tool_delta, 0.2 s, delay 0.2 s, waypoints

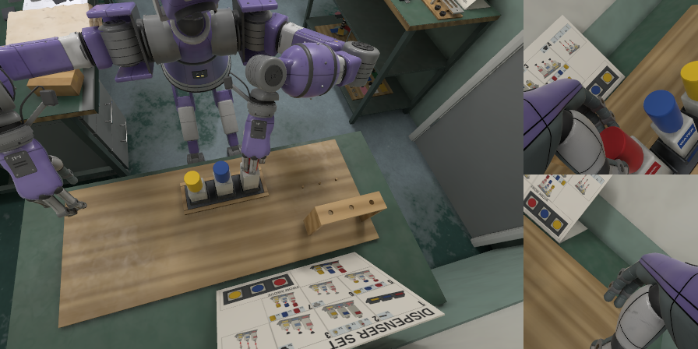R -364 527 191, 1 100 1, 43 0 -90, 50, tips 15 14 125, 24 79 126, 6 80 126, -10 40 66. L 12 579 313, 0 100 0, 9 0 100, 34, tips 15 -20 124, 23 -69 125, 6 -69 125, -10 -42 56. Base. Camera 766, 6 90 42, 100 -7 0

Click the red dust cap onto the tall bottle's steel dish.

R500500500500500500501t500500500i501501500m500500500r500500500 L500500501500500498488t500501500i500499500m500499500r500500500 B500500500
